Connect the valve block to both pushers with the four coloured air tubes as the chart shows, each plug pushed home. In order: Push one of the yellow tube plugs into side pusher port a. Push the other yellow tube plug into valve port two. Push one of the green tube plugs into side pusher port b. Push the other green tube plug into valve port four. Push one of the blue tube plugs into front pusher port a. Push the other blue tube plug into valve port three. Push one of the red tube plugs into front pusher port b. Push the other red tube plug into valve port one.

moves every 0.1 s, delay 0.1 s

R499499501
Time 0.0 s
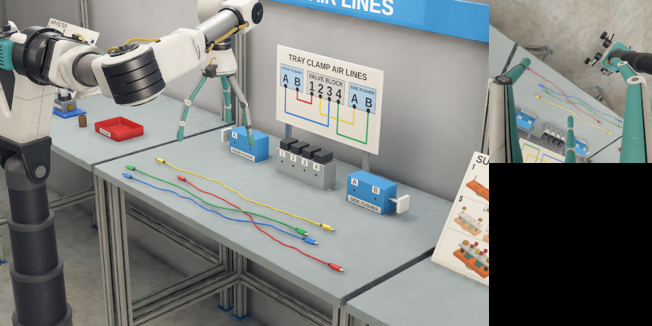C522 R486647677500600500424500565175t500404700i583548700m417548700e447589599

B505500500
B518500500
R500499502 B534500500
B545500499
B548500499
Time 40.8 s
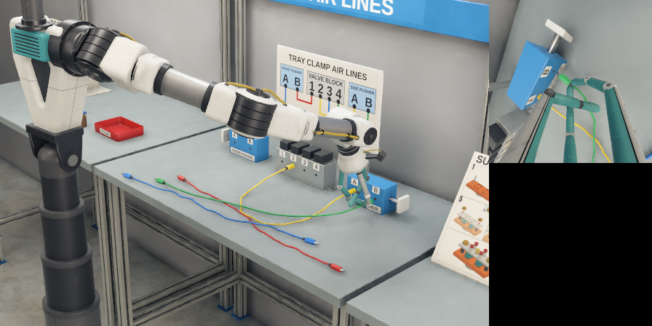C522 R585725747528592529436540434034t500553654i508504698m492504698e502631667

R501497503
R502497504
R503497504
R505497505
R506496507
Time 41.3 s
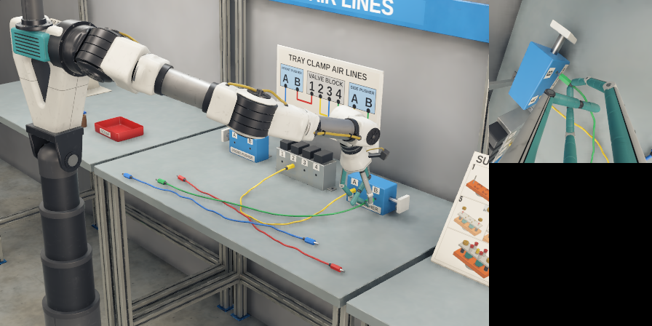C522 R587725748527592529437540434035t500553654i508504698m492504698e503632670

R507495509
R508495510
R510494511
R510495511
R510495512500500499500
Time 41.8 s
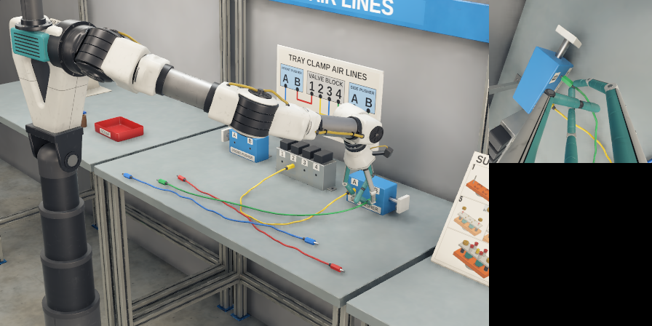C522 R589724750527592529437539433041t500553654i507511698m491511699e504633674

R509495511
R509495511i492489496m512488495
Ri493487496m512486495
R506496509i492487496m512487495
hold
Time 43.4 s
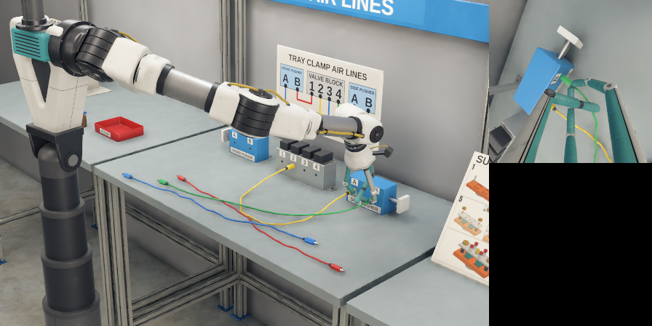C522 R589725750527592529437540433036t500553654i506506698m491506698e503633673

Ri485498494
Ri509505500m495503500
Ri509505499m492505500
Ri509505499m490506500
Ri506502501m496502500
Ri502499502m501498501
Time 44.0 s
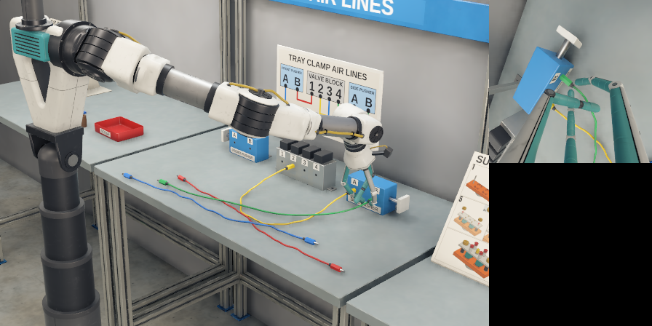C522 R589725750527592529437540433049t500553654i514511696m482512698e503633672

Ri500498503m503497501
hold
hold
hold
hold
R490491499
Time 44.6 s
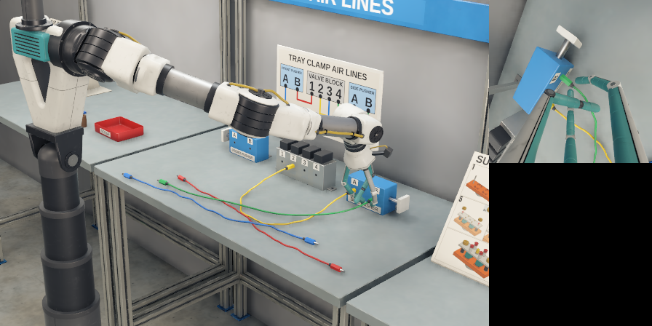C522 R589725750527592529437540433046t500553654i515509699m484509699e503633673

R481483498
R466477500500496500500
R453474504500492500500
R440477510500486500500
R432480516500483500500
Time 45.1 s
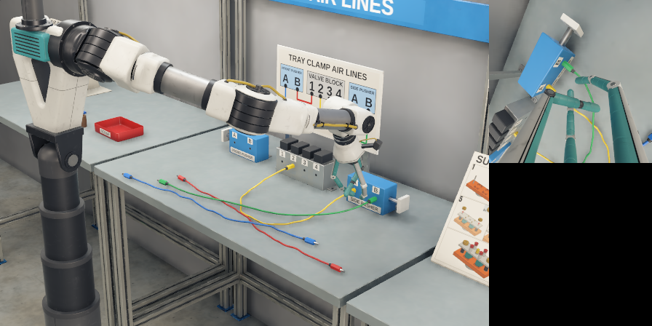C522 R577718751526592531442540429046t500553654i515509699m484509699e502627663

R427484519500480500500
R426487522500478501500
R426489524500477501500
R426492525501476501500
R426494525501475501500
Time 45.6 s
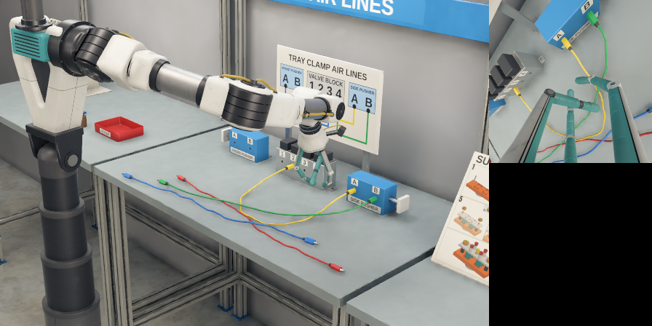C522 R549713760517591537464540416046t500553654i515509699m484509699e499622656

R426495526501474501500
R427496527500473501500
R427497528500473500500
R427499528500473500500e504507511
R427500528501473500500
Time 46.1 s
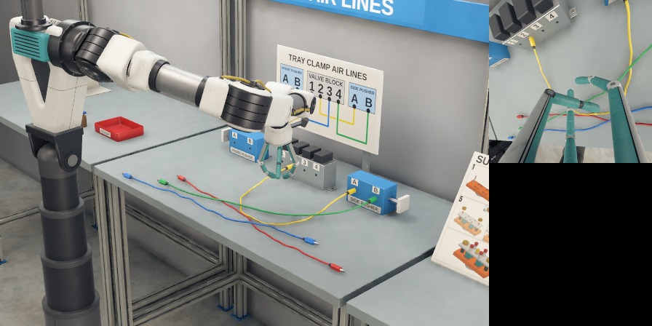C522 R520712771503591541495541409046t500553654i515509699m484509699e500624657

R427500529501473501500
R427502530500472501500
R428503530500473501500
R428504530500473500500
R428505530501474500500
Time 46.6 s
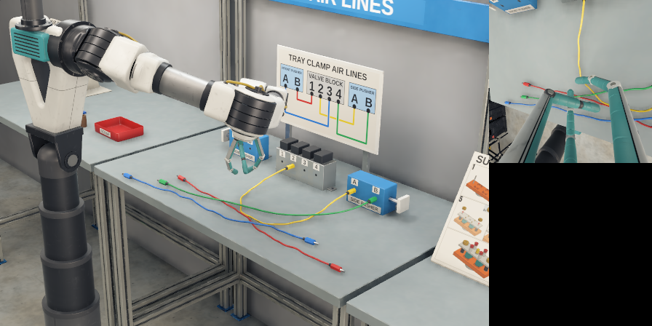C522 R491713782488591539528541413046t500553654i515509699m484509699e502631667

R428506530501474500500
R428507531501475501500
R428509531500476501500
R429511531500477501500e499525551
R430514531500479500500
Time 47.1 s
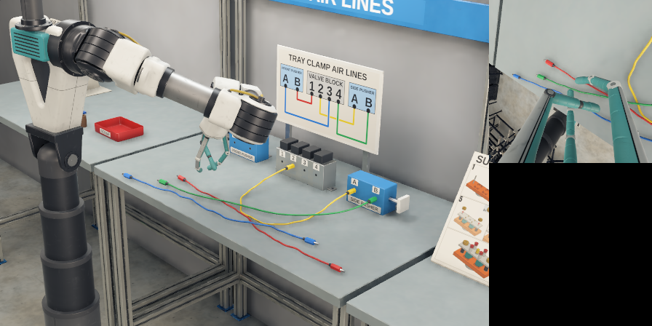C522 R463717794475591534554542428046t500553654i515509699m484509699e503642685

R434517529500481500500
R439520526500484500500
R451521521500489500500
R463521515
R477517509501497500500
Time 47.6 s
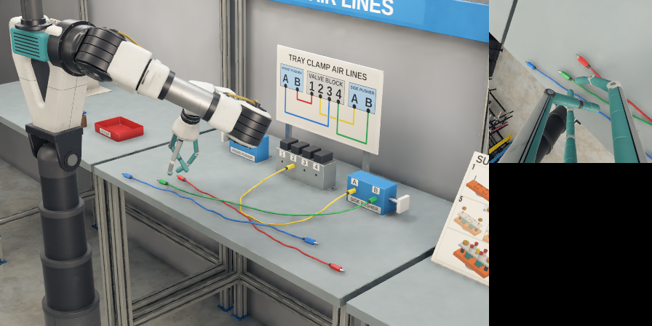C522 R441725804468591528568542440046t500553654i515509699m484509699e499651703

R487512504
R494506501
hold
hold
R499500500
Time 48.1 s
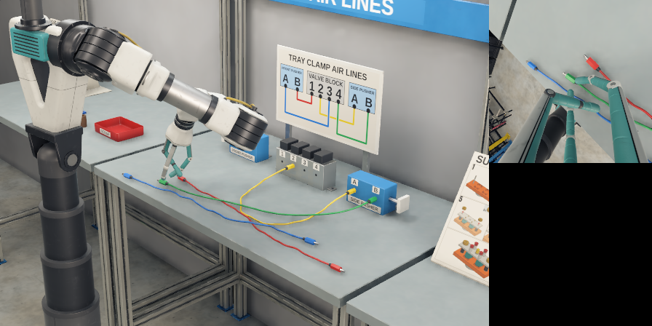C522 R438728805468590528568543441046t500553654i515509699m484509699e498653704

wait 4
R499500500
hold
hold
R498505501
R498510501
R499514501
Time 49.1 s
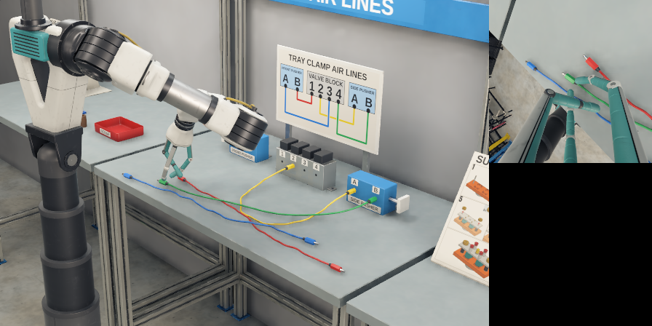C522 R438729805468590528568543441046t500553654i515509699m484509699e498654705

R499515501
R499514500499500499500
R499512500
hold
R498503500500500500500
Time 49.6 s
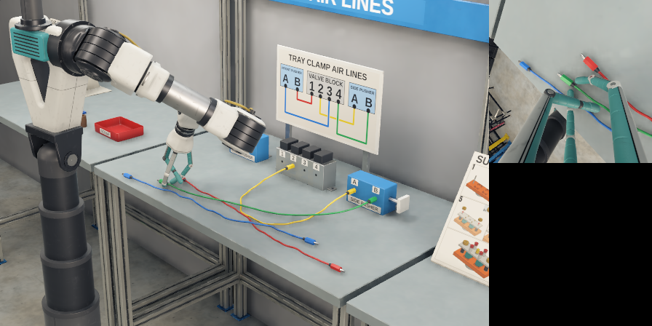C522 R439734805468591527569542441046t500553654i514509699m484509699e497656705

R498502500i502501501m501501501
Ri503502502m501502502
Ri503503503m501503503
Ri504503503m500505503
Ri490495500m512496499
Ri482490493m519491493
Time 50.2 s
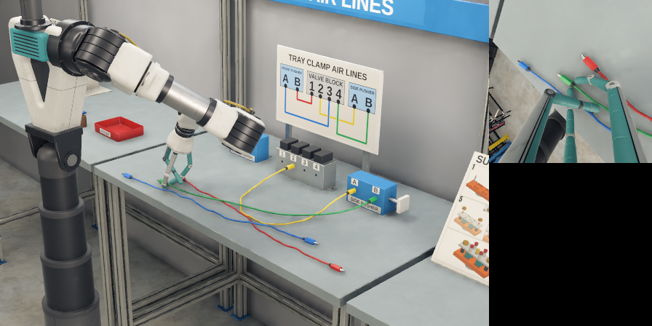C522 R438734805468591527568542441044t500553654i515508700m486507700e497656705

Ri484492493m515493493
Ri489499496m511498496
Ri490502497
Rm511500497
hold
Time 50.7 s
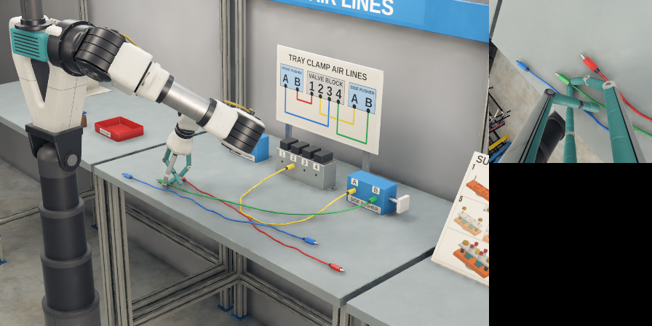C522 R438735805468591527568542441034t500553654i509503698m493503698e496656705

hold
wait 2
R501492499
R504483499
R512473497500505500500
R520468495500510500500
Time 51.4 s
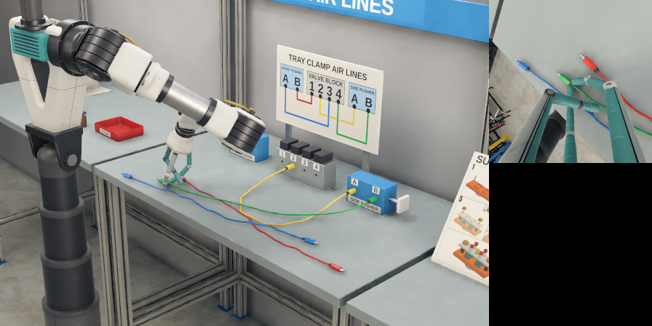C522 R439733805468591527568542440034t500553654i509503698m493503698e497654704

R532468491500517500500
R541470488500521500500
R547475487500524500500
R549479487500524500500
R548484488500525500500
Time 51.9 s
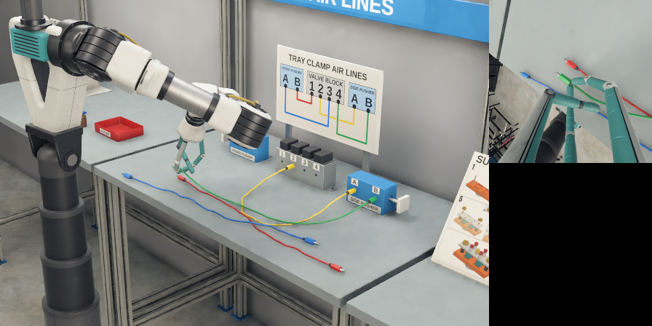C522 R454722802476591534552542426034t500553654i509503698m493503698e501647692

R548487489500525500500
R547489489500525499500
R546491489500525499500
R544493490500526499500
R544495490500526499500
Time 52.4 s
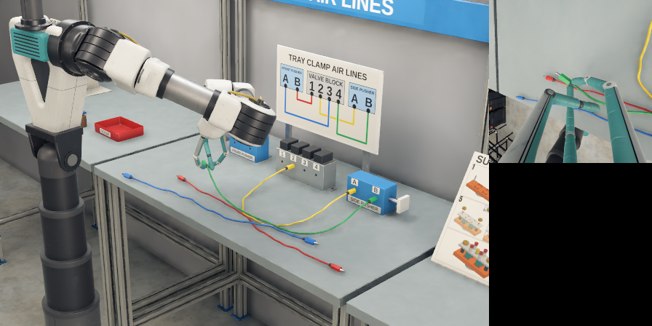C522 R474717798488591541525542413034t500553654i509503698m493503698e503641682

R544495491500526500500
R544496491500526499500
R543497491500525500500
R544498492500525499500
R545499492500525499500e501491491
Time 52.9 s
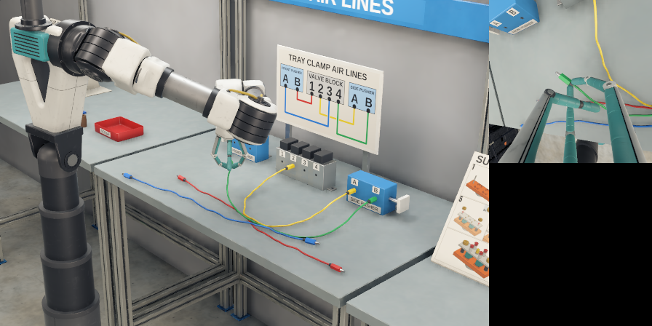C522 R492716794503591542494542410034t500553654i509503698m493503698e502638676

R545500492500526499500
R546500492500526499500
R547501493500526499500
R548502493500526499500
R550504494500526500500
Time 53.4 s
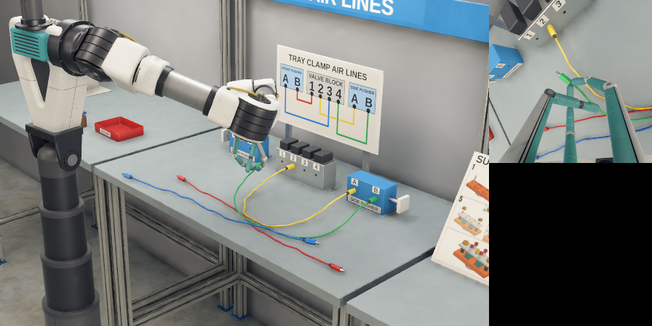C522 R512717791517591538464542417034t500553654i509504698m493503698e503637676

R552507495500525500500
R554509496500525500500
R552511498500523499500
R549513500500521499500
R541515502500515499500
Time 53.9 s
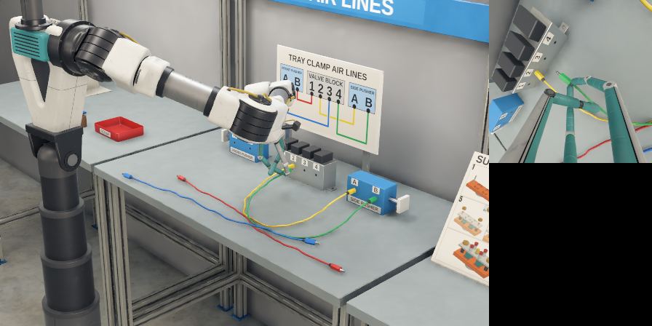C522 R533720789528591531438542433034t500553654i509504698m493503698e503639680

R532515504
R521512504
R511507504
R505503502
R501501501
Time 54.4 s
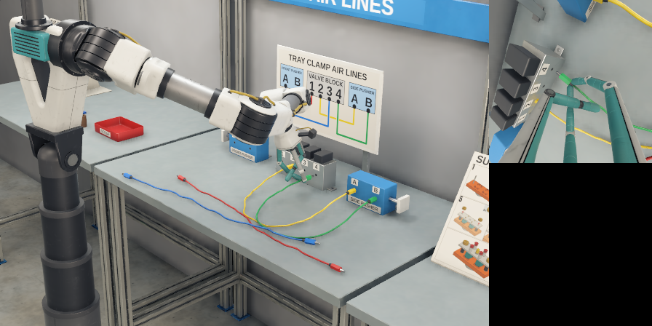C522 R544726790532591528432542440034t500553654i509504698m493503698e503641684

hold
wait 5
R498498500
hold
hold
R500496501500497500500
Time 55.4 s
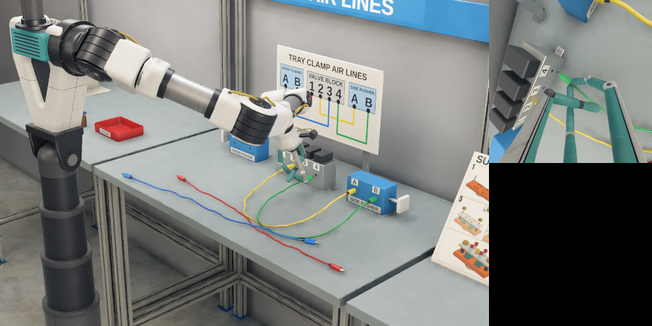C522 R545726790532591528432542440034t500553654i509504698m493503698e503642685

R501495502500494500500
R502495503500494500500
R501497503
R501498503500498500500
R501498503
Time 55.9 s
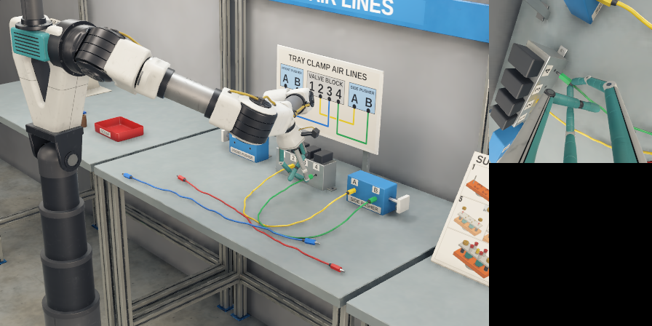C522 R546725791530591529435542436034t500553654i509504698m493503698e503641685

R502498504
R503498504
R505497506
R507496507
R508495508
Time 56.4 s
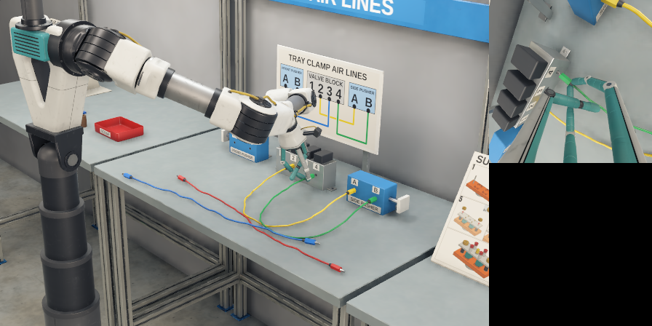C522 R547725793530591529436542436035t500553654i509505698m493504698e503642687

R510495509
R511495510
R511495510
R510495511
R511495510
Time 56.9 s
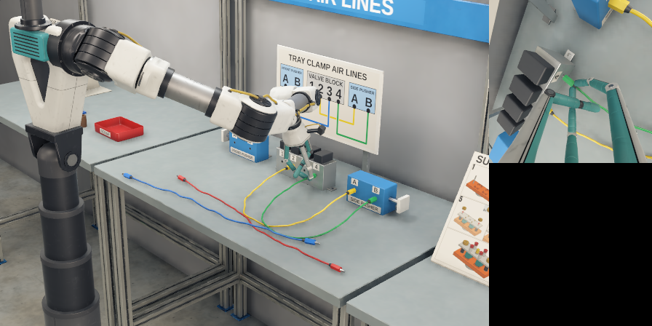C522 R550724795529591529435541436042t500553654i509512699m493511699e503642691

R510495510m511489495
Ri491487496m511487495
R506496507
Rm511485495
Ri490488496m511487495
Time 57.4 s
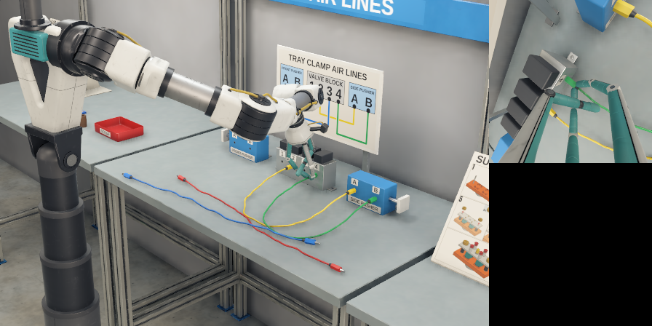C522 R552724796529591528435541436045t500553654i509515699m492514699e503642693

hold
hold
hold
R500498502
R496500499
R492501495
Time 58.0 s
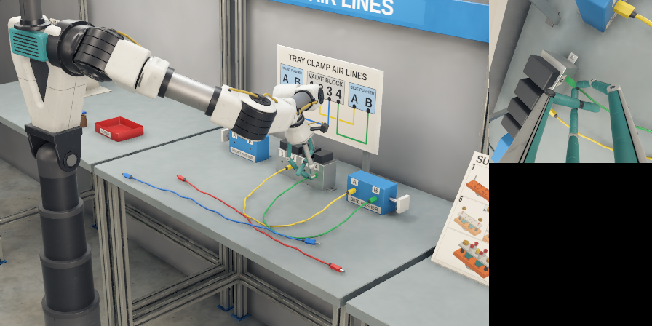C522 R551724796529591528435541436044t500553654i509515699m492514699e503642692

R490501493
R491500494
Ri489496497m511495496
R496499498i489499497m512499496
hold
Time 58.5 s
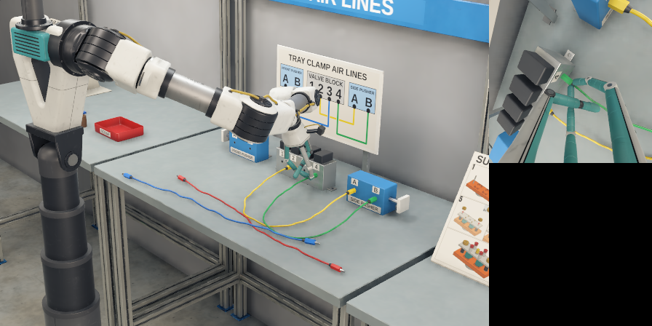C522 R549724795530591530436542436034t500553654i509506699m495504698e503642689

Rm512499496
Rm513499495
Ri507504500m490506500
Ri510506499m492505498
Rm492504498
Ri505502500m493503501
Ri499499501m496501503
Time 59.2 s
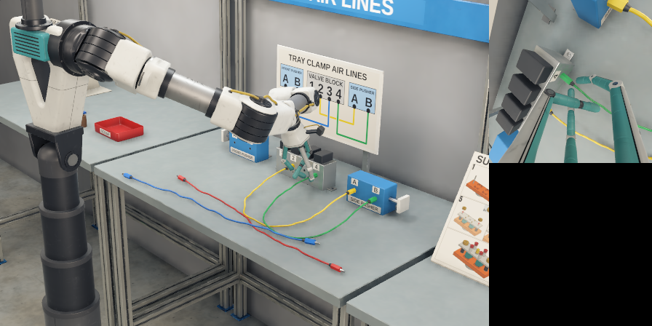C522 R549725794530591529436542436047t500553654i518512698m487508695e503642688

Ri497498501m498500503
Ri497498501
Rm501499501
Ri499499500
hold
hold
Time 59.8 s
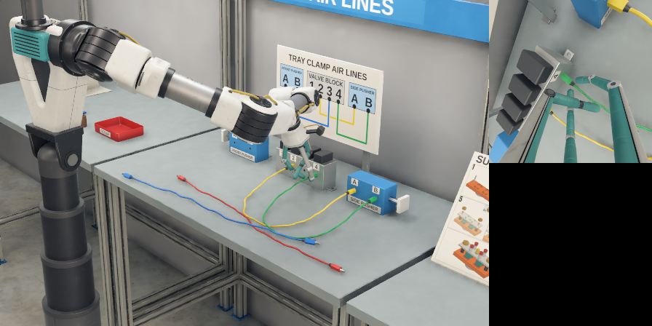C522 R549725794530591529436542436046t500553654i516509699m485509699e503642688

R492491498
R483484496500499500500
R470478495500496500500
R458476496500491500500
R446477499499486500500
R437479502499482500500e501490485
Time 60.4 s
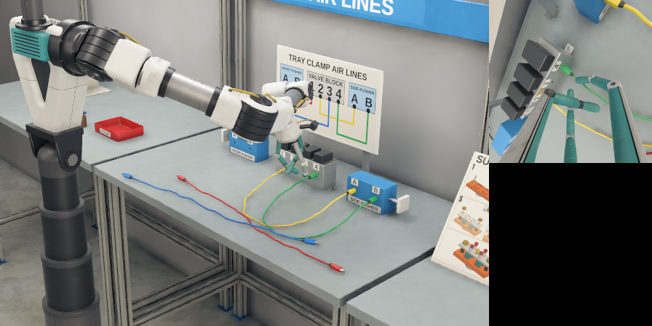C522 R540719793529591531439542433046t500553654i516509699m485509699e504639683

R431483505499479500500e501492489
R429486507500477501500
R428490508500475501500
R429492510500474501500
R430494510500474501500
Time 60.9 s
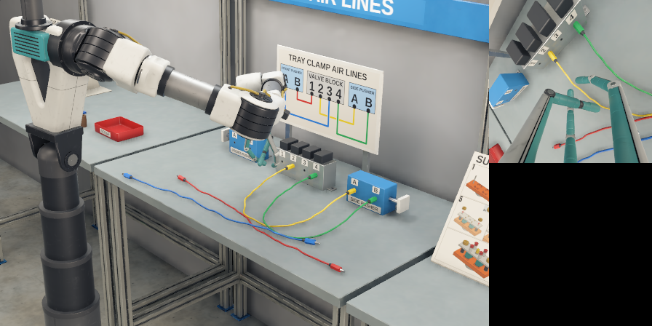C522 R514713796519591538461542418046t500553654i516509699m485509699e504637681

R431495511500474501500
R433496511500474500500
R435498511500474500500
R436499512500474500500
R436500512500474501500
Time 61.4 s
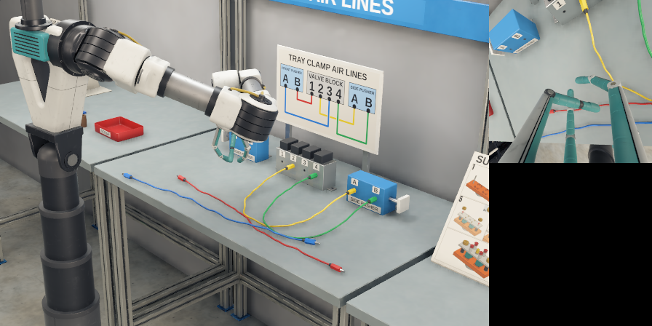C522 R487712801505591542491542410046t500553654i516509699m485509699e503641685

R436500513500475501500
R436501513500475501500e498510524
R435503513500474500500e498510527
R435504513500474500500
R434505514500474500500
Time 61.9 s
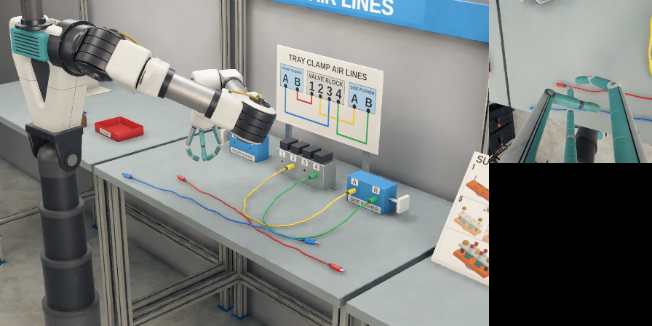C522 R462713806490591541522542412046t500553654i516509699m485509699e502645696

R433505515500474500500
R431507515500475500500
R430510515500475500500
R430512516500476501500
R431515516500477501500
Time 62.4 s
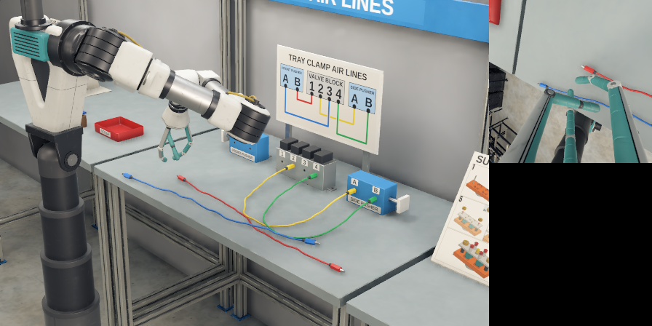C522 R435716812477591535551542425046t500553654i516509699m485509699e498652713

R435517515500479500500
R442520513500483500500
R454522510501488500500
R466522507
R479518504
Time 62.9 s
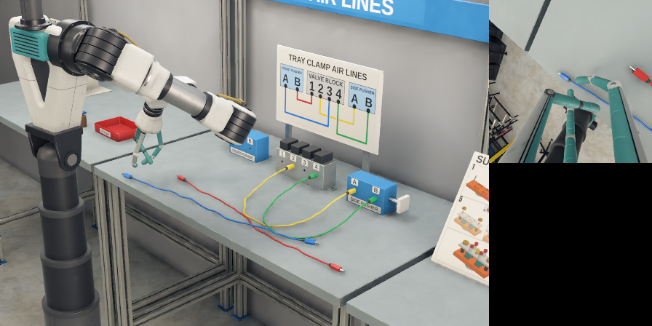C522 R412724817469591528567542439046t500553654i516509699m485509699e489659728

R488512502500499500500
hold
R497502500
hold
hold
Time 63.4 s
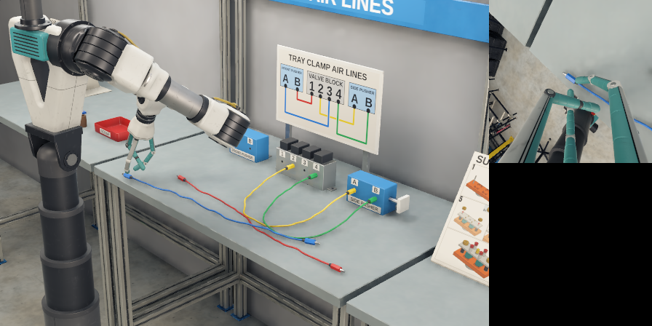C522 R408728818468591528568542440046t500553654i516509699m485509699e487661729

hold
R499500500
R499501500
R499505501
R499511501
R499515501
R499516501
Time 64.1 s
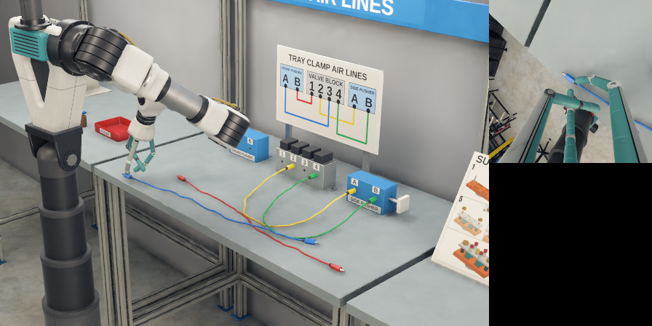C522 R408730818468591528568542440046t500553654i516509699m485509699e487662728

R499514501
R498511501
R498507500
R499504500
Ri500500501
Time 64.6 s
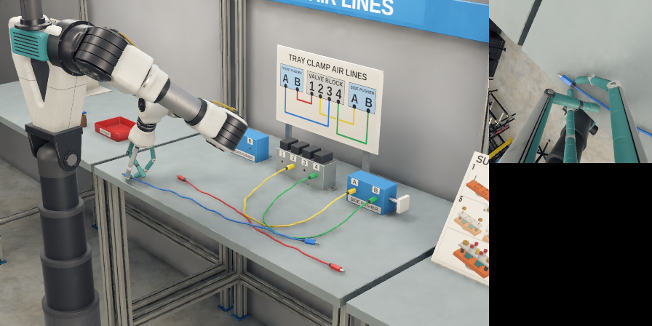C522 R408734818468591528568542440046t500553654i515509699m485508699e486664728

Rm500502501
Ri500502502m500503501
Ri501503502m500505501
Ri489495500m512496499
Ri481491493m519492493
Ri485493493m514492494
Ri490499495m510497495
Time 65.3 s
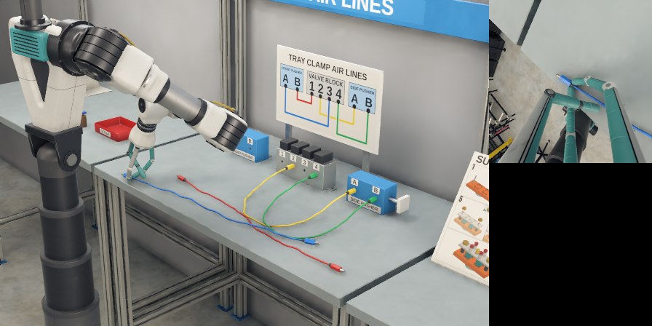C522 R408735818468591528568542440034t500553654i508502698m492503698e486664728

Ri491503498m510500497
hold
Rm510498497
hold
hold
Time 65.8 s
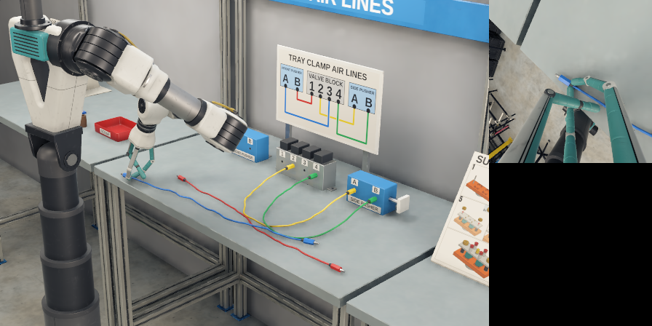C522 R408735818468591528568542440035t500553654i508503698m492504698e486664728

hold
hold
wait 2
R499500500
hold
hold
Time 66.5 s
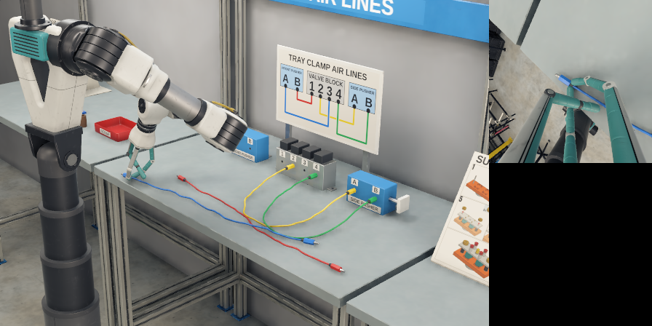C522 R408735818468591528568542440035t500553654i508503698m492504698e486664728

R500491500
R502482502500502500500
R508472505500508500500
R515468509500514500500
R523467514500520500500
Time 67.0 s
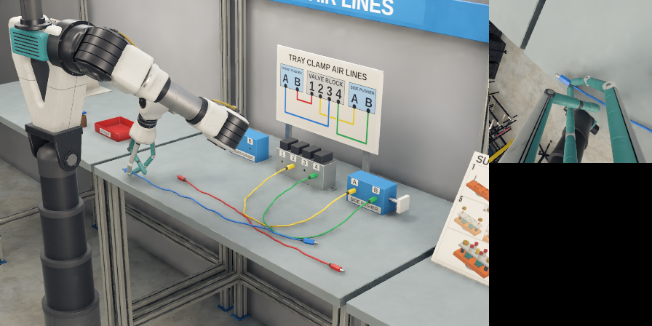C522 R411729819470591530564542436035t500553654i508503698m492504698e487662728

R529470518500524500500
R532475520500526500500
R533479521500527499500
R534483521500527499500
R533487521500527499500
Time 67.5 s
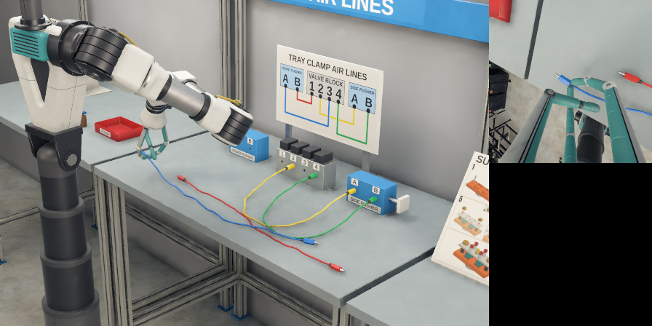C522 R424719827481591538539542418035t500553654i508503698m492504698e490658728

R533490521500527499500
R532492521500527499500
R532494521500527499500
R531495520501527500500
R532496520501527500500
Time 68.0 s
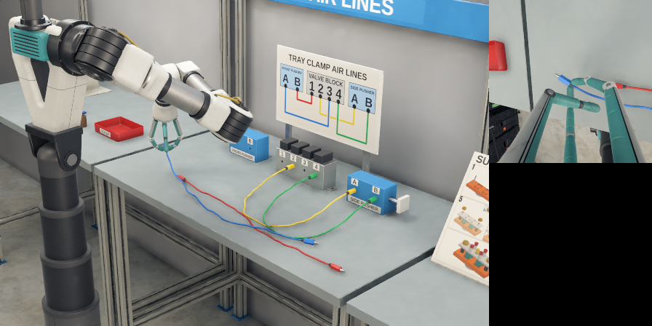C522 R438716836496591542508542410035t500553654i508503698m492504698e489658731

R532497520500527500500
R531499521500527499500
R531500522500528499500
R532501522500528499500
R533501523500528499500
